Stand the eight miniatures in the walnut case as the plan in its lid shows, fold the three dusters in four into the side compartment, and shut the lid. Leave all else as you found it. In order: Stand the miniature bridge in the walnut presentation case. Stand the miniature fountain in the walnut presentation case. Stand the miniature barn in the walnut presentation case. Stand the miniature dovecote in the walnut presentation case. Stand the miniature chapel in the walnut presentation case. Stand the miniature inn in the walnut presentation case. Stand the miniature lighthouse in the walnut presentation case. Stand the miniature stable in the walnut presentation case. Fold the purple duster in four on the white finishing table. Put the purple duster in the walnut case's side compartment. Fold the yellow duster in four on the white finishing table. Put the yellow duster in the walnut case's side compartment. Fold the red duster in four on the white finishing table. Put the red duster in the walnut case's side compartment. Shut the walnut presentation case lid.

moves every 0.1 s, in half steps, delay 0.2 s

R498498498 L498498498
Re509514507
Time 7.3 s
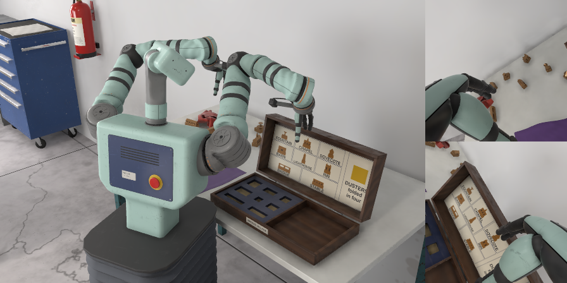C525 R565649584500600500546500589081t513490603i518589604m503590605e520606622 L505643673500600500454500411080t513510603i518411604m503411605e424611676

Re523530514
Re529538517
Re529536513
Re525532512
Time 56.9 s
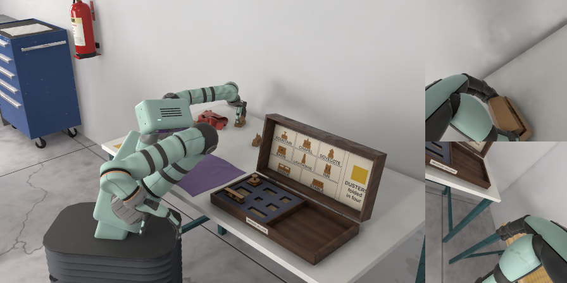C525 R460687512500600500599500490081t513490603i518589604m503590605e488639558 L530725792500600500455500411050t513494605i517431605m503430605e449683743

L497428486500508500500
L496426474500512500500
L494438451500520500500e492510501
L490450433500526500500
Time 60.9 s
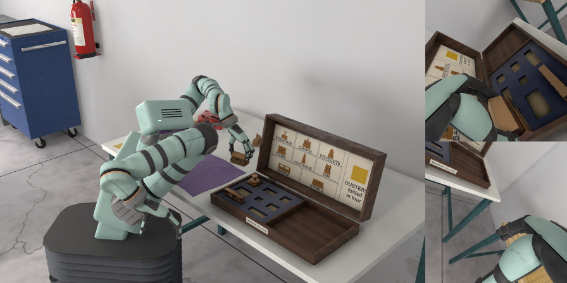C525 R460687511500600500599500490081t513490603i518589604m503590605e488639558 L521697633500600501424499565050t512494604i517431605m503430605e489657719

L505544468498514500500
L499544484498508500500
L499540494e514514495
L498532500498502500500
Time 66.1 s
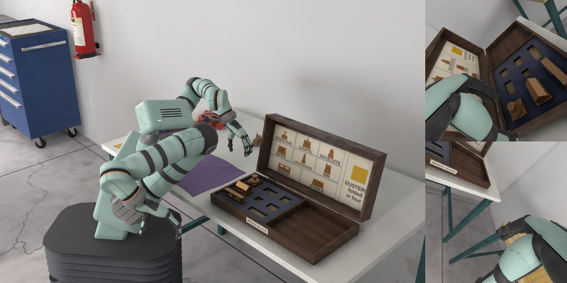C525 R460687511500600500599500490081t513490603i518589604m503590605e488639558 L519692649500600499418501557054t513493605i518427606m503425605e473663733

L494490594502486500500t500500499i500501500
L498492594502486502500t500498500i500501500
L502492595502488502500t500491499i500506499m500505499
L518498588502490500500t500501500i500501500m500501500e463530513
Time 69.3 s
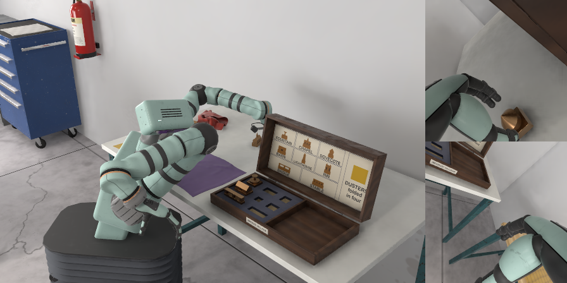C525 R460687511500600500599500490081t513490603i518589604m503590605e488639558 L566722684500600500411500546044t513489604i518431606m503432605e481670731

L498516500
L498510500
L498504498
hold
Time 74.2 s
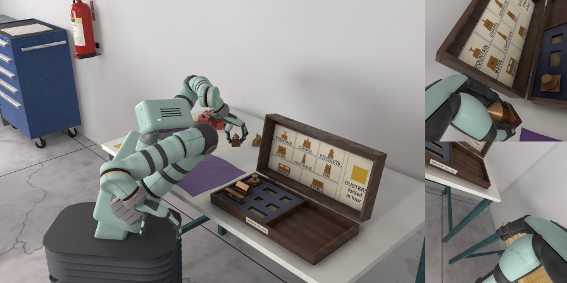C525 R460687511500600500599500490081t513490603i518589604m503590605e488639558 L518690654500600500400500490028t513482604i518442606m503442605e480655725

L533508425500478498500
L544510432498480498500
L554514441498478500500
L557516445498478500500
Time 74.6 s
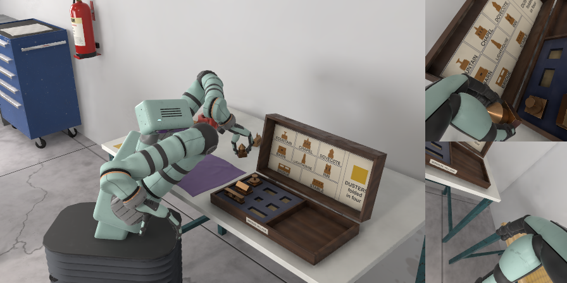C525 R460687511500600500599500490081t513490603i518589604m503590605e488639558 L526693637500600501404500473028t513482604i518442606m503442605e494646705

L557514445498480498500
L557514445498480498500
L559514445498480498500
L559514445498480498500
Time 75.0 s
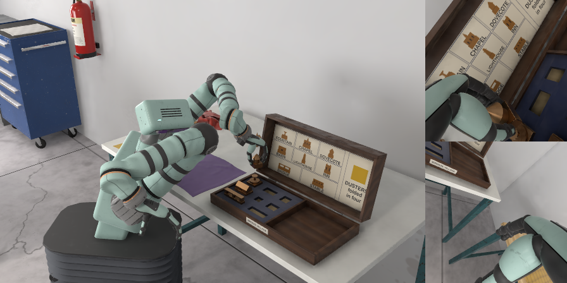C525 R460687511500600500599500490081t513490603i518589604m503590605e488639558 L539697625499600501409499458028t513482604i518442606m503442605e502645688

L559516445498480498500
L557518447498480498500
L552524454498482498500
L545532464500484498500
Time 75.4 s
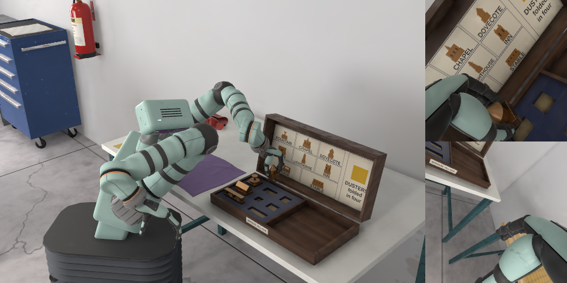C525 R460687511500600500599500490081t513490603i518589604m503590605e488639558 L552702612499600501417500444028t513482604i518442606m503442605e508649669

L530542481498488498500
L516546495498490498500
L508542505498492498500
L501534506
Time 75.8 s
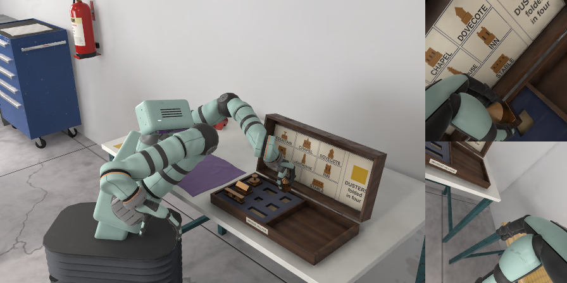C525 R460687511500600500599500490081t513490603i518589604m503590605e488639558 L559712606499600501423500436028t513482604i518442606m503442605e511655660

L499524506500498500500
L500514504500498500500
L500506502
hold
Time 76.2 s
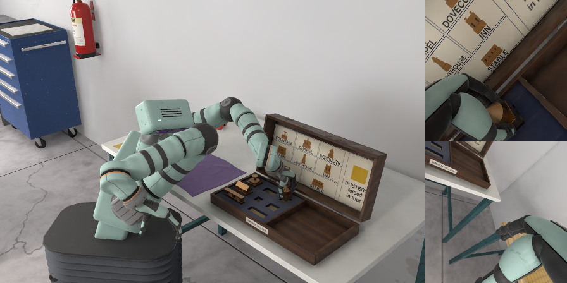C525 R460687511500600500599500490081t513490603i518589604m503590605e488639558 L560718607500600501425500434028t513482604i518442606m503442605e513658659

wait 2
Lm501504499
hold
L498494504
hold
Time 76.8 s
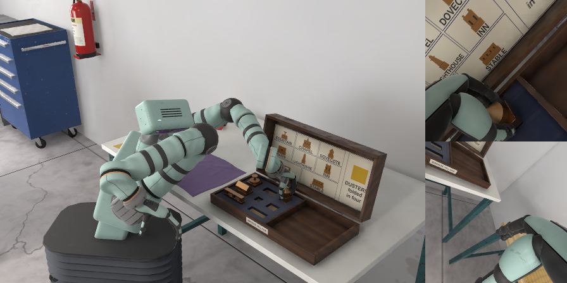C525 R460687511500600500599500490081t513490603i518589604m503590605e488639558 L560719607500600500425500434028t513482604i518442606m503441605e513658659

hold
hold
L498498504
L495500506
hold
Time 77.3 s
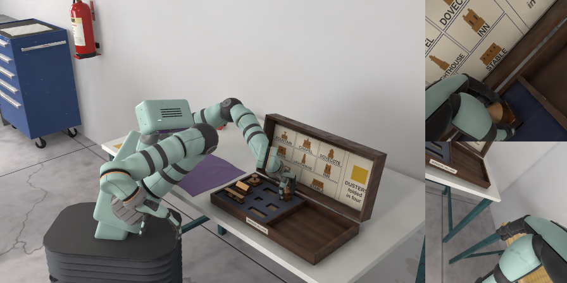C525 R460687511500600500599500490081t513490603i518589604m503590605e488639558 L560719607500600500425500434028t513482604i518442606m504441605e513658659

hold
L498494502
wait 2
L498498502
L498500502
L498502502
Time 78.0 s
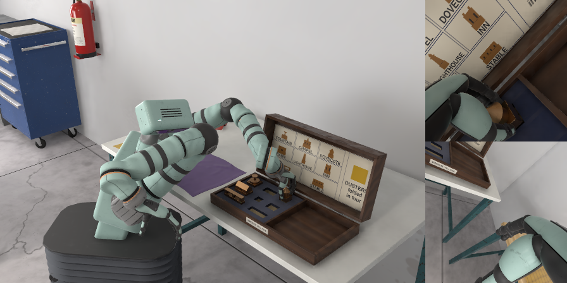C525 R460687511500600500599500490081t513490603i518589604m503590605e488639558 L560719608500600500425500434028t513482604i518442606m504441605e513658660

L498504502
L498502502
L498500502
hold
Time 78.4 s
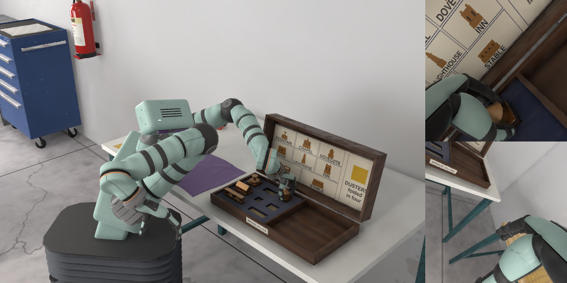C525 R460687511500600500599500490081t513490603i518589604m503590605e488639558 L560721608500600500425500434028t513482604i518442606m504441605e513659660

hold
hold
L498496502t501491498i500506498m500503499
Lt500501500i500501500m500501500
Li500499500m500499500
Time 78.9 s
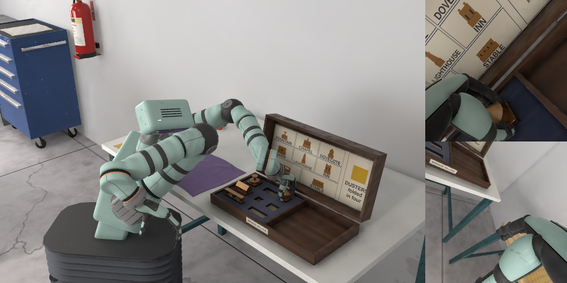C525 R460687511500600500599500490081t513490603i518589604m503590605e488639558 L560722608500600500425500434028t513482604i518442606m504441605e513659660

Lt500501500i500498500m500498500
Lt500501500i500497500m500497500
Lt500502500i500497500m500497500
Lt500506500i500493500m500494500
L498498502t500504500
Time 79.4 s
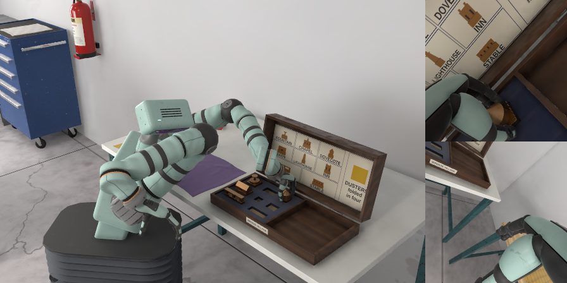C525 R460687511500600500599500490081t513490603i518589604m503590605e488639558 L560721608500600500425500434033t513485605i518439606m504439605e513659660

Lt500502500
Lt500499500
hold
hold
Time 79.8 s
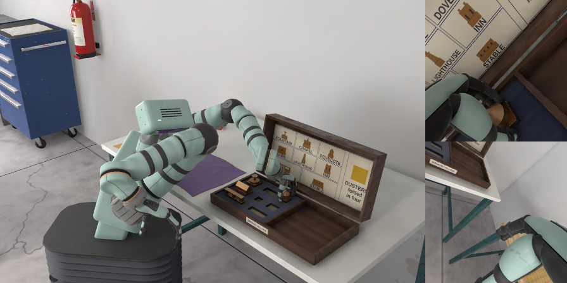C525 R460687511500600500599500490081t513490603i518589604m503590605e488639558 L560722608500600500425500434042t513488605i518433606m504433605e513659660

L498484502
L498470502
L496454502500504500500
L494442503500506500500
L483432515498510500500
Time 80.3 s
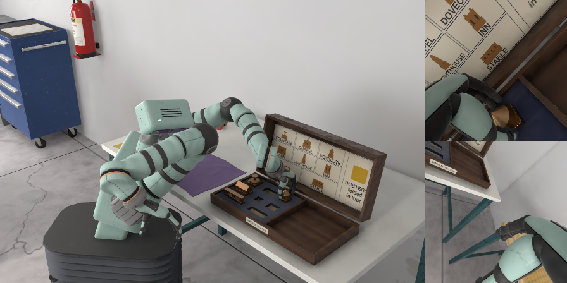C525 R460687511500600500599500490081t513490603i518589604m503590605e488639558 L559716608500600500424500435042t513488605i518433606m504433605e512657660

L467432529498516500500
L450446544500522500500e484474571
L439462555502526500500e482482585
L434472560500526500500e478486588
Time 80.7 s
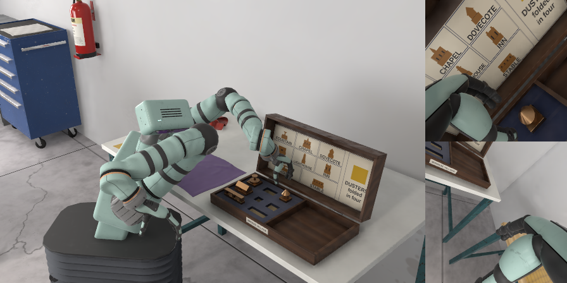C525 R460687511500600500599500490081t513490603i518589604m503590605e488639558 L553703613500600500417500444042t513488605i518433606m504433605e508649671

L432476560500526502500e474490588
L430476560502526502500e472498586
L430474560502526502500e466502585
L432476560502526502500
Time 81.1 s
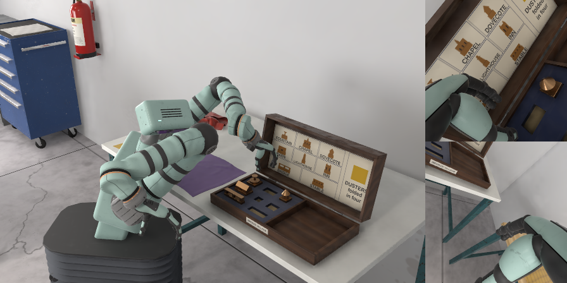C525 R460687511500600500599500490081t513490603i518589604m503590605e488639558 L539698626501600499407501462042t513488605i518433606m504433605e502646691

L434476560502526502500
L436476565502526502500
L442478569502526502500
L455482576500524502500
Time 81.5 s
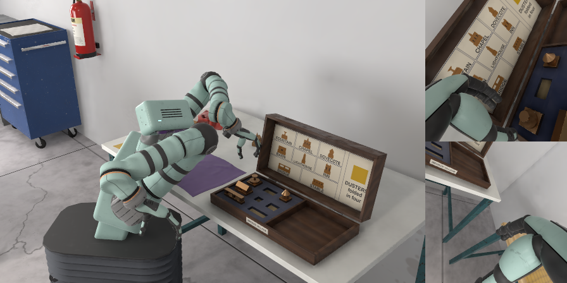C525 R460687511500600500599500490081t513490603i518589604m503590605e488639558 L525693639501600500402501481042t513488605i518433606m504433605e491648710

L470486584500522502500
L482490589502520502500
L490492591502518502500
L492490590502518502500
